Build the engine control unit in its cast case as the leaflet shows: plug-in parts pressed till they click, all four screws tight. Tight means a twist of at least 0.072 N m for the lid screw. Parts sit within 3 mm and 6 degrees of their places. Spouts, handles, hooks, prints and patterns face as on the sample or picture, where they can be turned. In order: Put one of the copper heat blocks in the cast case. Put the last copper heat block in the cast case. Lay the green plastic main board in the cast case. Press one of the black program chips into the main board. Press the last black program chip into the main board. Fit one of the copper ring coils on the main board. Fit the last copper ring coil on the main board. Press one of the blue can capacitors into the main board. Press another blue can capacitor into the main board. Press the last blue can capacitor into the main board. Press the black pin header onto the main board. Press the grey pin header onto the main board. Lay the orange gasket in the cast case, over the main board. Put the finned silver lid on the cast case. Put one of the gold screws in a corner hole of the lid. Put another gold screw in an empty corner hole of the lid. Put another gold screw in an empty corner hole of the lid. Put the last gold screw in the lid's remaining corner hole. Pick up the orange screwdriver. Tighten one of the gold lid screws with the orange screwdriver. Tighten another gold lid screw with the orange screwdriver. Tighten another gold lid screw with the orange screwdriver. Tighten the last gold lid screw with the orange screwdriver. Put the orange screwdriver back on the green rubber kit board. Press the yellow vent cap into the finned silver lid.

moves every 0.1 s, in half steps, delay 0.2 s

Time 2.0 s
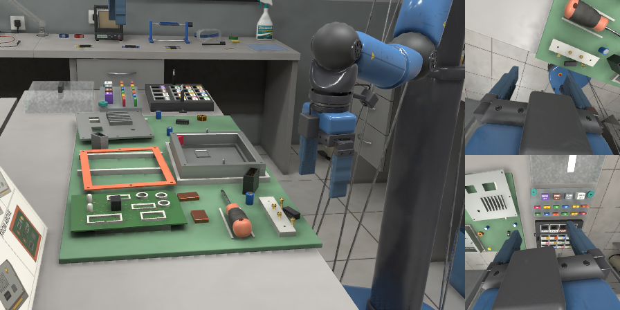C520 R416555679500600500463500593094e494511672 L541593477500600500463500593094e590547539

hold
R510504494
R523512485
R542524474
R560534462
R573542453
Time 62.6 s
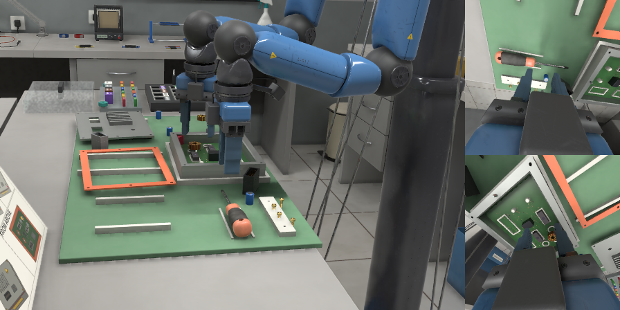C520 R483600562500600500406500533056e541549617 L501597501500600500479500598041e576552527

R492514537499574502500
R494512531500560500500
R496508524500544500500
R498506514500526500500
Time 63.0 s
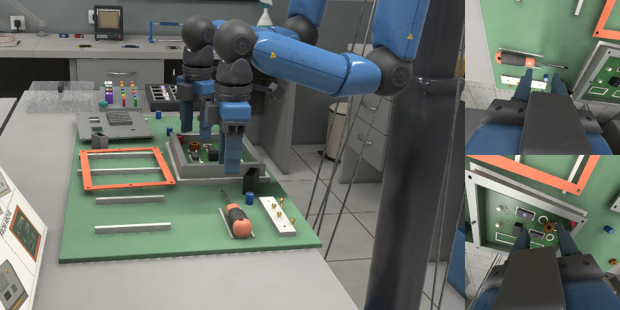C520 R481604571500600500440500580056e543550622 L501597501500600500479500598041e576552527

R498502506500512500500
hold
hold
hold
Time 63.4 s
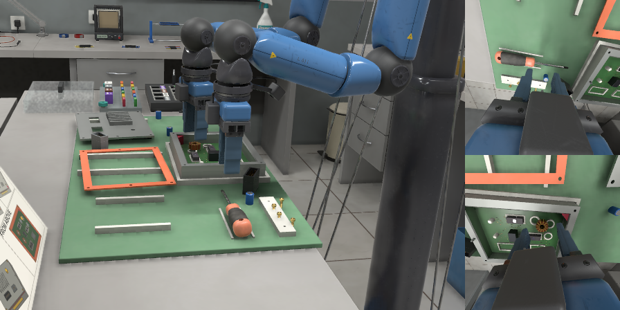C520 R481605573500600500455500589056e544550623 L501597501500600500479500598041e576552527

hold
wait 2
R502514499500498500490
R502528499
R502532499
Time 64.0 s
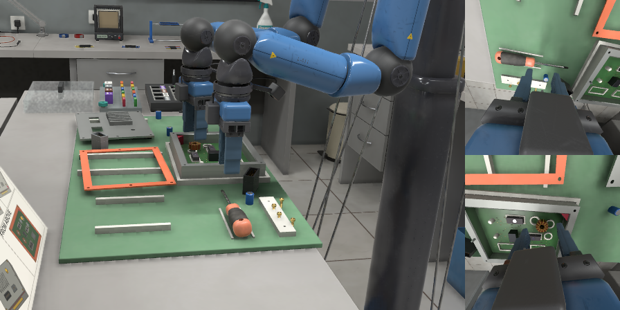C520 R481607573500600500454500589056e544550622 L501597501500600500479500598041e576552527

R500530500
R500518500
hold
hold
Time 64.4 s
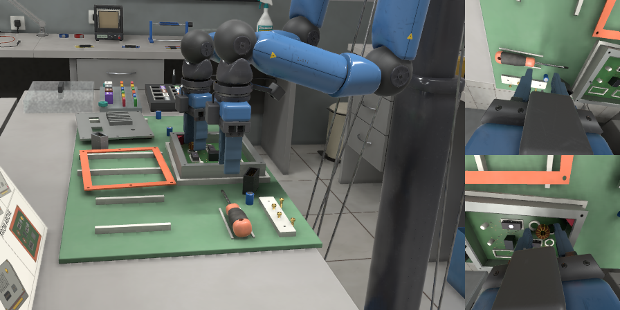C520 R481612573500600500454500589046e544550622 L501597501500600500479500598041e576552527

R502498501500500500460
R502500501500500500460
R500500500500500500468
hold
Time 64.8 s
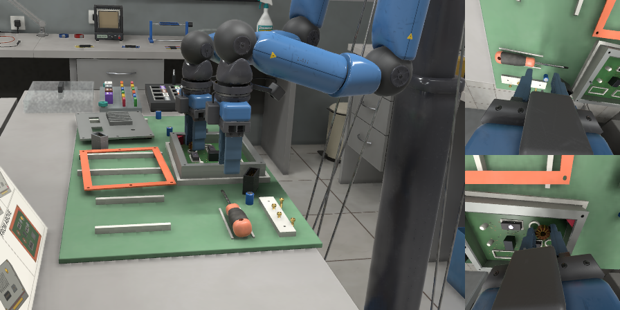C520 R481612573500600500454500589027e544550623 L501597501500600500479500598041e576552527

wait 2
R500484500
R501468496
R504462476500506500500
R508464455500512500500
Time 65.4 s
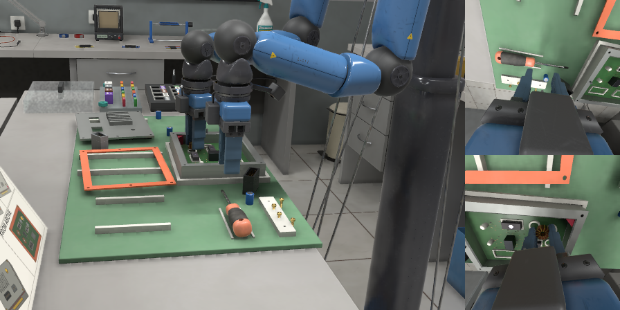C520 R481609573500600500454500589026e544550622 L501597501500600500479500598041e576552527

R514476425500520500500
R518492401500526500500
R518500401500526500500
R516504415500522500500
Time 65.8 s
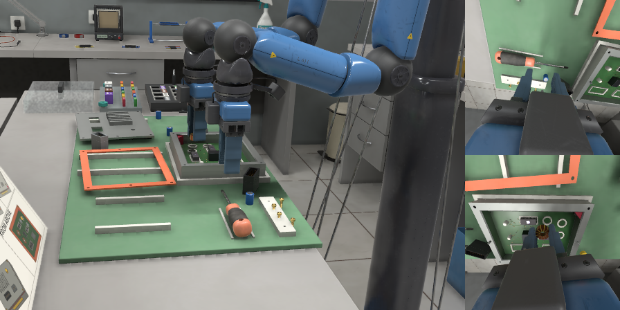C520 R484603560500600500465500594026e540548614 L501596501500600500479500598041e576552527

R510512447498514499500
R504520476498508499500
R502514494
hold
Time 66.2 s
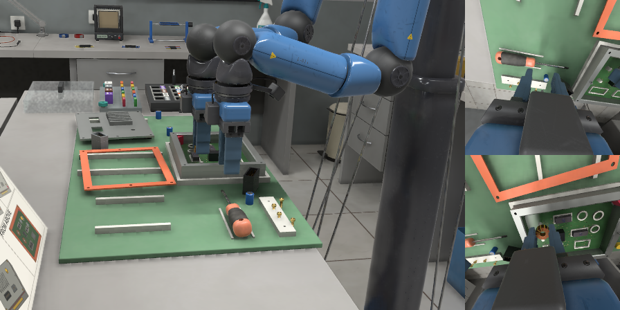C520 R486606545500600500478500598026e537545607 L501597501500600500479500598041e576552527

hold
hold
hold
hold
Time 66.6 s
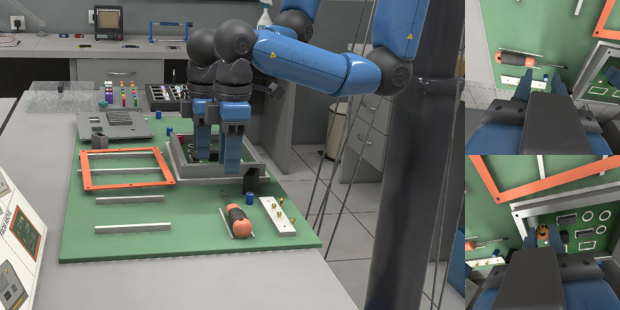C520 R486607545500600500479500598026e537545607 L501596501500600500479500598041e576552527

hold
hold
R501506502
R503514503
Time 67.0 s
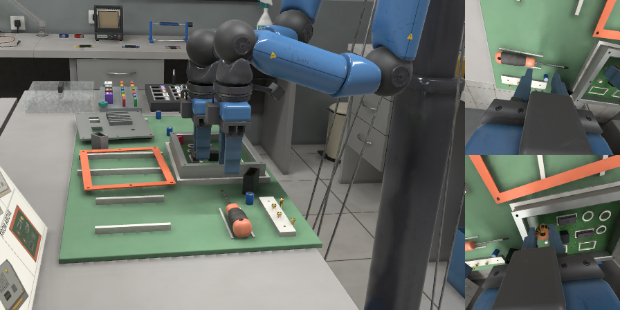C520 R486607545500600500479500598026e537545607 L501597501500600500479500598041e576552527

R502516501
R500514500
R500514500
R500516500
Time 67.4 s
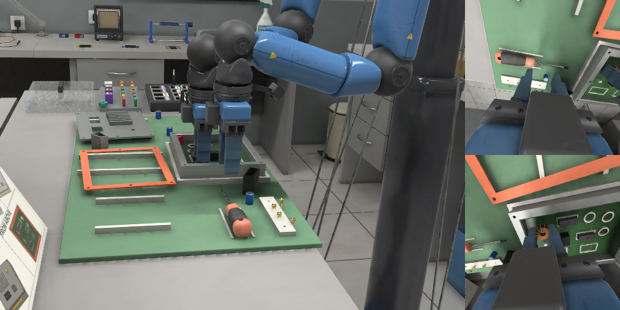C520 R487611545500600500479500598026e537545607 L501597501500600500479500598041e576552527

R500516500
R500514500
R500508500
hold
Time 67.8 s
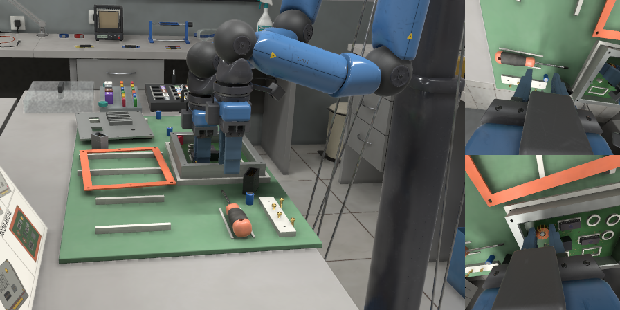C520 R487613545500600500479500598026e537545606 L501596501500600500479500598041e576552527

hold
hold
R502506501500500500510
hold
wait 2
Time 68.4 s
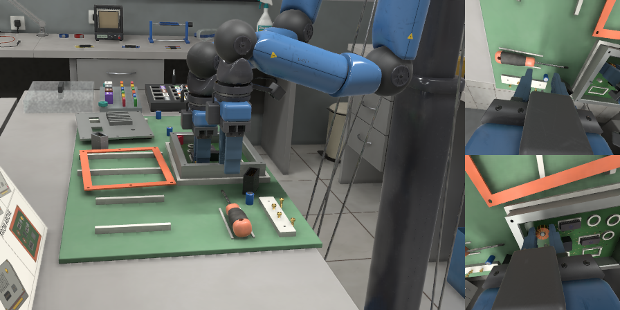C520 R487613545500600500479500598026e537545606 L501597501500600500479500598041e576552527

R500502500
hold
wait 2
R500484500
R499464502500500500523
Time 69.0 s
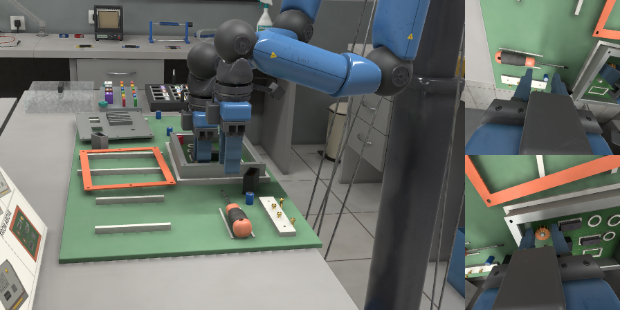C520 R487614545500600500479500598036e537545606 L501596501500600500479500598041e576552527

R499446510
R499440527
R498458564
R497484596
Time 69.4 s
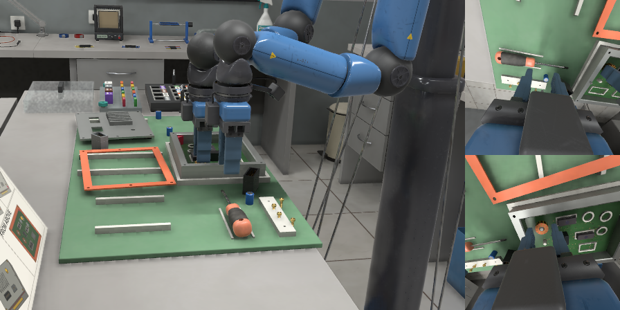C520 R487605546500600500479500598049e538546609 L501597501500600500479500598041e576552527

R495496612
R494500616
R494500616
R494500616
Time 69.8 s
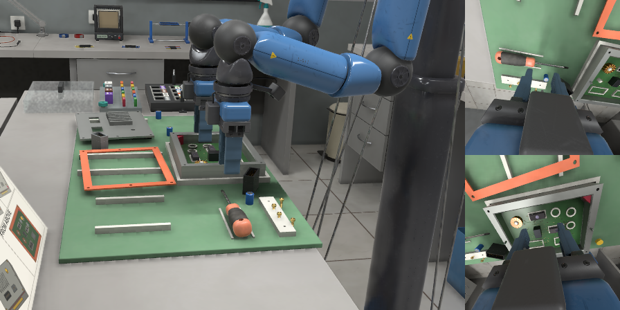C520 R486601567500600499479500598059e546551623 L501597501500600500479500598041e576552527

R494500616
R494502616
R496502617
R496500617
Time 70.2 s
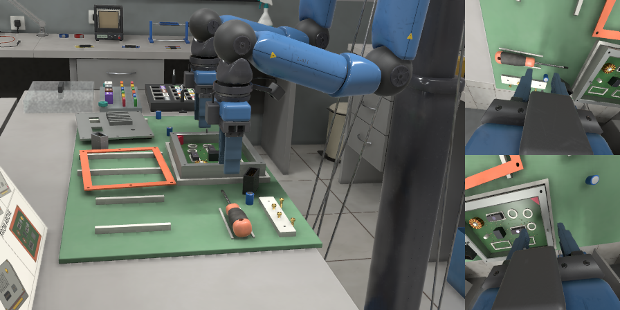C520 R484601593500600499479501598059e555552632 L501597501500600500479500598041e576552527

R494500616
R494502616
R494502616
R494500616
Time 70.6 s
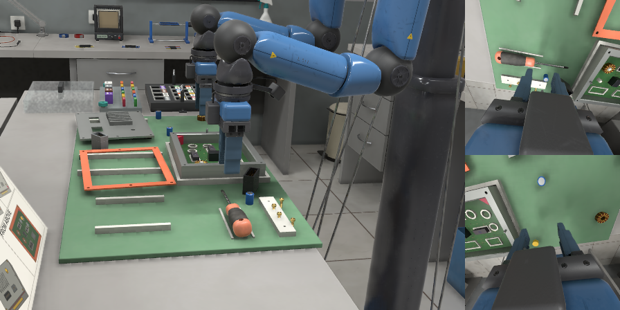C520 R483601621500600499479501598059e561552635 L501596501500600500479500598041e576552527

R494502614
R493508606
R494524577
R496540545
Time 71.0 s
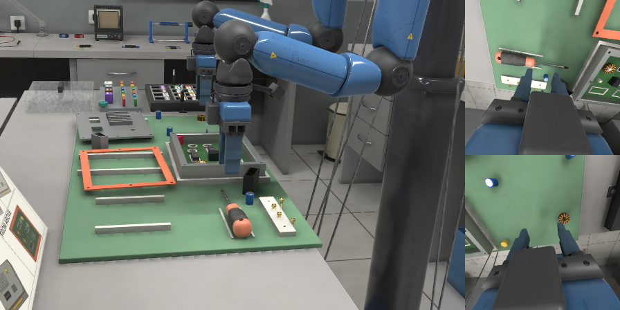C520 R482601643500600499479501598059e560552635 L501597501500600500479500598041e576552527

R499546520
R498540506
R500524500
hold
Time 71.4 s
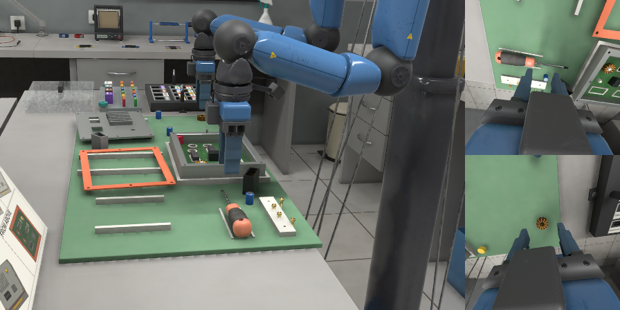C520 R481610652500600500479500598059e559552635 L501597501500600500479500598041e576552527

hold
hold
hold
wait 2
R500510500500498500486
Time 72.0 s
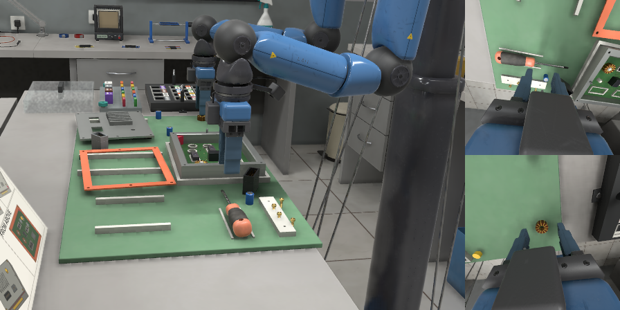C520 R481612652500600500479500598059e560552635 L501597501500600500479500598041e576552527

R499520498
R499524498
R500522500
R500514500
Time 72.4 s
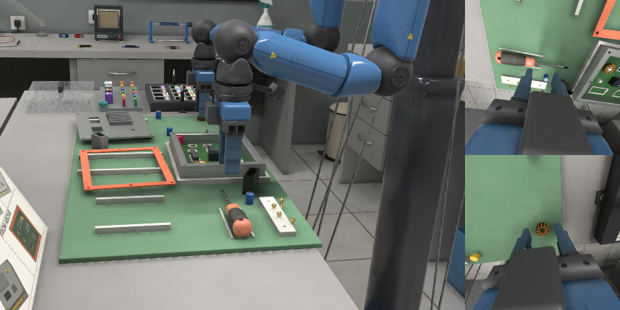C520 R481615651500600500478500598045e559552635 L501597501500600500479500598041e576552527

hold
hold
R500500500500500500460
R502500501500500500460
R500500500500500500460
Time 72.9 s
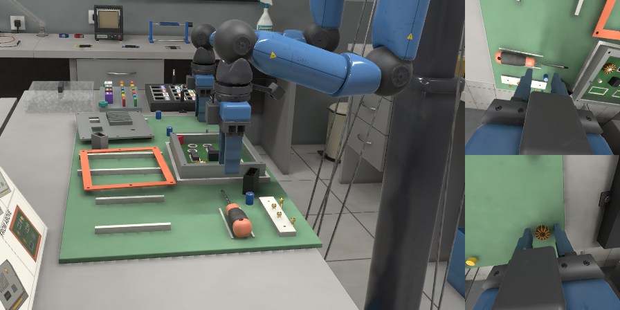C520 R481617651500600500478500598045e559552635 L501597501500600500479500598041e576552527

R500500500500500500460
hold
hold
hold
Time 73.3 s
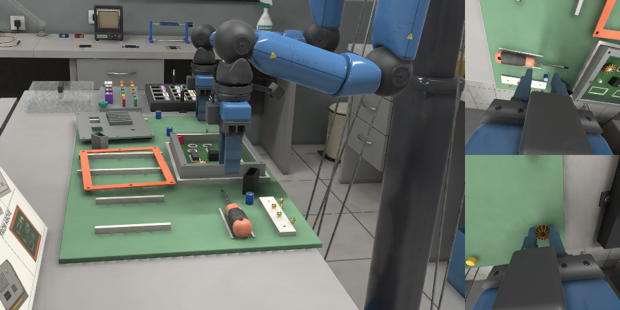C520 R481617651500600500478500598026e559552635 L501597501500600500479500598041e576552527

hold
R500480500
R501456498
R502434492
R503422480
R508442446
